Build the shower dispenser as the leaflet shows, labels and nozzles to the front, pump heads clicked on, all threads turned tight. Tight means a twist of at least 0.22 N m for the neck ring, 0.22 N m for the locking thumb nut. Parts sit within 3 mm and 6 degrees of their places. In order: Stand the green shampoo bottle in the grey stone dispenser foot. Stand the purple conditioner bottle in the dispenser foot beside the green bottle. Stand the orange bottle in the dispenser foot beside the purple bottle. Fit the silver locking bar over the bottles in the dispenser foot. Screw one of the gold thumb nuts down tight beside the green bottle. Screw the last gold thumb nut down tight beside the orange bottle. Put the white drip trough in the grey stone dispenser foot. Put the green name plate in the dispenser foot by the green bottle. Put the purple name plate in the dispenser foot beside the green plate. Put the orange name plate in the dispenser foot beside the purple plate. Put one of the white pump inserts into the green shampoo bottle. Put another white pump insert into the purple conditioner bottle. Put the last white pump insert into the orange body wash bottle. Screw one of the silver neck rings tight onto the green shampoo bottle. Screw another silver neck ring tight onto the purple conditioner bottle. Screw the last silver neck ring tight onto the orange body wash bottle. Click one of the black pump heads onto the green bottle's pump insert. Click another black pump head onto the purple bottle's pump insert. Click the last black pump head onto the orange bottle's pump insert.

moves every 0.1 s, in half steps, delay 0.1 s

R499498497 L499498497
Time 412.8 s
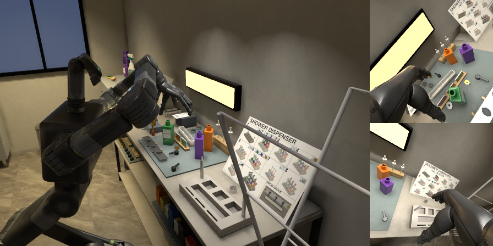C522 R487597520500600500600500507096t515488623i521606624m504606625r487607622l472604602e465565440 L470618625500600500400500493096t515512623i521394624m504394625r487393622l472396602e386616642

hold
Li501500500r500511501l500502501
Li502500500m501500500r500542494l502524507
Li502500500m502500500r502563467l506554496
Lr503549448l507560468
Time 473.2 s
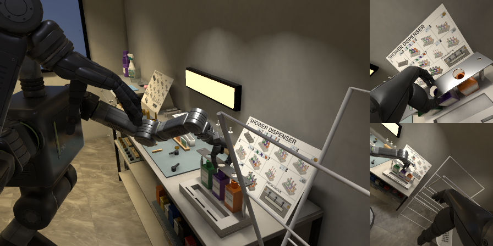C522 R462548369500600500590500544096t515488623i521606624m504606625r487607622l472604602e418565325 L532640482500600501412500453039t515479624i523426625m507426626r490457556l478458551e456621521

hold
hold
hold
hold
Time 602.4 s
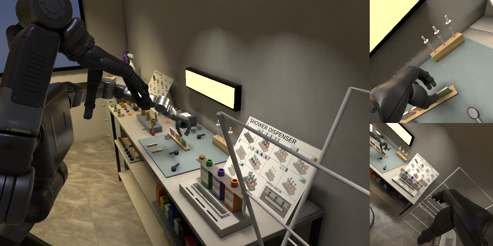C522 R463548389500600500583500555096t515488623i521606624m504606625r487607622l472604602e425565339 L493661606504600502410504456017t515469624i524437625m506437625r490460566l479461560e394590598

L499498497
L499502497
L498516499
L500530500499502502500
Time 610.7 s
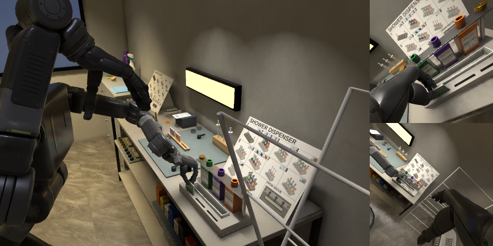C522 R463548388500600500583500555096t515488623i521606624m504606625r487607622l472604602e425565339 L501665491505600502413505450001t515461624i523446626m506445625r490457556l478458551e442608548

L497522501506498496500
L497514501503498497500
hold
hold
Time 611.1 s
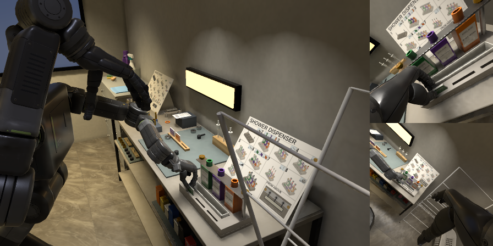C522 R463548388500600500583500555096t515488623i521606624m504606625r487607622l472604602e425565339 L501668491507600505414508450000t515461624i523446626m506445625r490457556l478458551e441610547

hold
Lt501494498i500503499m500503498
Lt499500500i500501500m500501500
Lt500501500i500499500m500499500
Lt500501500i499498500m500498500
Lt500502500i500497500m500497500
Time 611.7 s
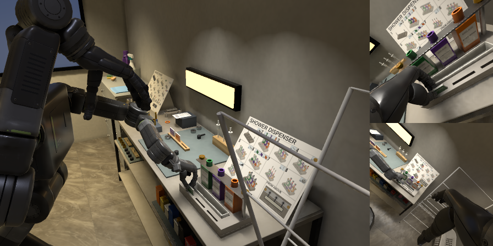C522 R463548388500600500583500555096t515488623i521606624m504606625r487607622l472604602e425565339 L501668491507600505414508450004t515463625i524445626m506444625r490457556l478458551e441610547

Lt500503500i500497500m500497500
Lt500506500i500493500m500494500r500501504l500501503
hold
Lr500502506l501502506
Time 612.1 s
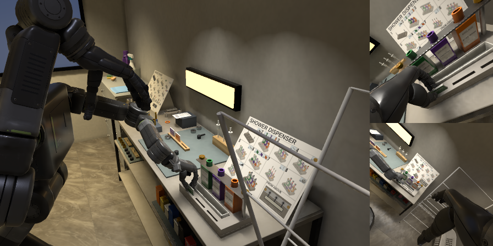C522 R463548388500600500583500555096t515488623i521606624m504606625r487607622l472604602e425565339 L501668491507600505414508450013t515467625i523439626m506439625r490458558l478459553e441610547

Lr500500504
Lr500499503l500500503
Lr500500502l500500502
L496486505
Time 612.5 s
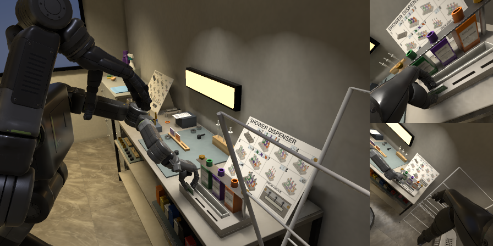C522 R463548388500600500583500555096t515488623i521606624m504606625r487607622l472604602e425565339 L501668491507600505414508450017t515469625i523437626m506437625r490458563l478460558e441610547

L493466512500502500500r500501501e502478516
L480462535500508500500r500501501l500500501e492472546
L462476569500516500500r500501501e469478583
L448492593499520502500r500501501e447482606
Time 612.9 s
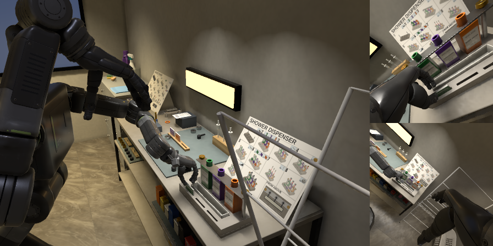C522 R463548388500600500583500555096t515488623i521606624m504606625r487607622l472604602e426565340 L498663495507600505412508453018t515469625i523437626m506437625r490459565l478461559e439606557

L445494601501522503500r500500501e433478609
L444496598501522503500e425476602
L444496596501522503500e416472598
L444496596499522502500e405468592
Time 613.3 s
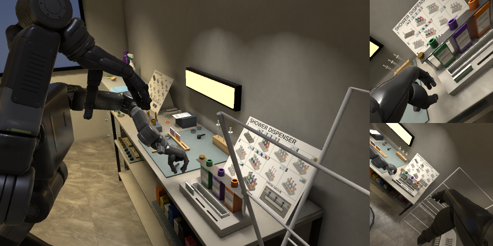C522 R463548389500600500583500555096t515488623i521606624m504606625r487607622l472604602e425565339 L486662517506600505406508468018t515469625i523437626m506437625r490460566l478461559e423600579

L446496599499520502500e398464582
L449496600499518502500
L455496603499518502500
L458498606499514502500
